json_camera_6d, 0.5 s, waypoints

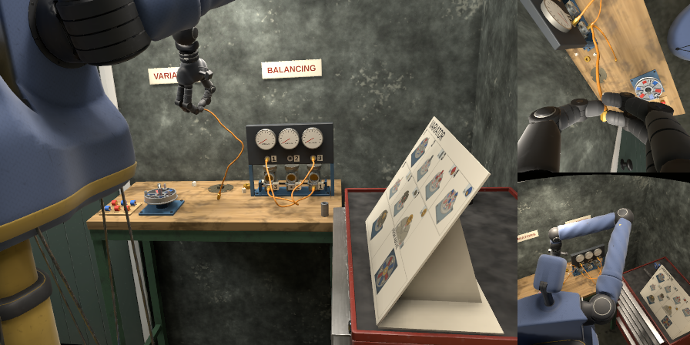R -198 -212 1529, 9 78 61, -66 51 -55, 0, tips 0 -11 160, 15 6 161, -15 14 160. Base. Camera 579, -7 -95 -30
{"arm": {"position": [-0.198, -0.212, 1.529], "rotation": [0.746, 0.358, -0.562, -0.660, 0.507, -0.554], "gripper": 0.000, "thumb": [0.000, -0.011, 0.160], "index": [0.015, 0.006, 0.161], "middle": [-0.015, 0.014, 0.160]}, "base": [0.000, 0.000, 0.000]}

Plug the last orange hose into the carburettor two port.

{"arm": {"position": [-0.196, -0.212, 1.530], "rotation": [0.748, 0.353, -0.562, -0.658, 0.507, -0.557], "gripper": 0.000, "thumb": [0.000, 0.002, 0.151], "index": [0.015, -0.005, 0.154], "middle": [-0.015, 0.004, 0.155]}, "base": [0.000, 0.000, -0.001]}
